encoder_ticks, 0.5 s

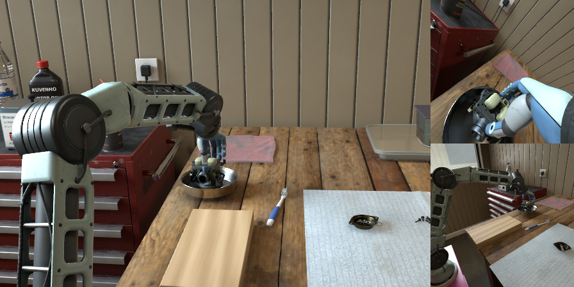R joints -16 22 -38 86 33 43 -34, 952 -186 79, 0 -1 -100, 100 0 0, 56, tips 13 7 105, 17 74 106, 3 78 105, -10 73 102, -24 73 92. Camera -267 -422 561, 93 16 -33, 16 -99 -5
1871,2293,1616,3029,2424,2542,1663,56,13,7,105,17,74,106,3,78,105,-10,73,102,-24,73,92

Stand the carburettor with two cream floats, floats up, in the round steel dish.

1872,2294,1618,3032,2426,2538,1661,64,13,3,105,17,79,106,3,82,105,-10,77,102,-24,74,92
